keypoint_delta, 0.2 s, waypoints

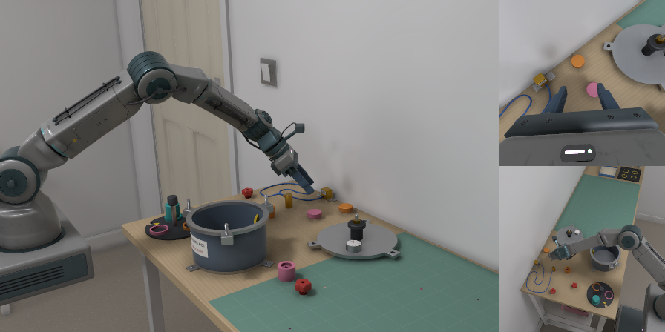R 136 560 1520, 61 79 -5, -8 0 -100, 58. Camera 645, -2 31 95, 100 5 0

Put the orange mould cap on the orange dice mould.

R549506497501496508510496508
